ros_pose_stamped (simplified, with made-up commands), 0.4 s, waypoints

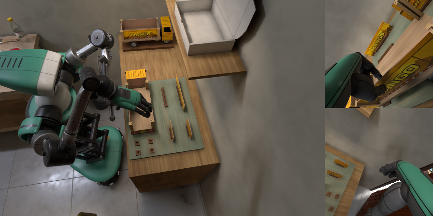R 492 -192 627, 0 0 -100, 100 0 0, 96, tips 15 -12 123, 21 106 124, 4 106 125, -13 107 122, -28 104 102. L 393 93 193, 0 43 -90, -97 -22 -10, 3, tips 15 -33 124, 16 -57 126, 7 -44 66, -10 -41 59, -22 -41 53. Base. Camera 594 -563 1275, 1 50 -87, 100 1 2
right_pose: {position: {x: 0.4919, y: -0.1921, z: 0.6268}, orientation: {x: -0.707, y: -0.707, z: 0.001, w: 0.001}}
right_gripper: {position: 0.0960}
right_thumb: {thumb_x: 0.0149, thumb_y: -0.0120, thumb_z: 0.1231}
right_index: {index_x: 0.0211, index_y: 0.1056, index_z: 0.1242}
right_middle: {middle_x: 0.0039, middle_y: 0.1063, middle_z: 0.1253}
right_ring: {ring_x: -0.0126, ring_y: 0.1067, ring_z: 0.1216}
right_little: {little_x: -0.0282, little_y: 0.1043, little_z: 0.1022}
left_pose: {position: {x: 0.3930, y: 0.0925, z: 0.1930}, orientation: {x: -0.770, y: 0.599, z: 0.136, w: 0.172}}
left_gripper: {position: 0.0027}
left_thumb: {thumb_x: 0.0148, thumb_y: -0.0328, thumb_z: 0.1244}
left_index: {index_x: 0.0161, index_y: -0.0569, index_z: 0.1256}
left_middle: {middle_x: 0.0065, middle_y: -0.0442, middle_z: 0.0659}
left_ring: {ring_x: -0.0096, ring_y: -0.0413, ring_z: 0.0591}
left_little: {little_x: -0.0218, little_y: -0.0407, little_z: 0.0535}
base: {forward: 0.0000, left: 0.0000, turn_left: 0.000}

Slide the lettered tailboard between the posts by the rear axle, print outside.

right_pose: {position: {x: 0.4918, y: -0.1919, z: 0.6269}, orientation: {x: -0.707, y: -0.707, z: 0.001, w: 0.001}}
left_pose: {position: {x: 0.3933, y: 0.0931, z: 0.2610}, orientation: {x: -0.770, y: 0.599, z: 0.136, w: 0.172}}
left_gripper: {position: 0.0063}
left_thumb: {thumb_x: 0.0148, thumb_y: -0.0307, thumb_z: 0.1244}
left_index: {index_x: 0.0149, index_y: -0.0632, index_z: 0.1257}
left_middle: {middle_x: 0.0066, middle_y: -0.0422, middle_z: 0.0719}
left_ring: {ring_x: -0.0095, ring_y: -0.0392, ring_z: 0.0642}
left_little: {little_x: -0.0213, little_y: -0.0392, little_z: 0.0599}
